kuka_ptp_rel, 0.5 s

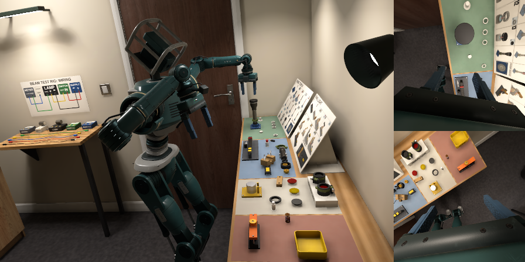R joints 101 74 -64 128 -80 109 -118, 355 -309 362, 28 -4 -96, -14 -99 0, 110. L joints 30 106 -31 91 -77 90 -104, 321 587 264, -1 2 -100, 99 -13 -1, 65. Torso joints 441. Base. Camera 759 -1244 723, -39 86 -34, 92 36 -14

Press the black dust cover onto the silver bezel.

R: PTP_REL {A1 -0.02, A2 0.15, A3 0.03, A4 0.05, A5 0.02, A6 -0.05, A7 -0.08}
L: PTP_REL {A1 0.43, A2 0.80, A3 -1.16, A4 2.72, A5 0.51, A6 -1.30, A7 1.94}
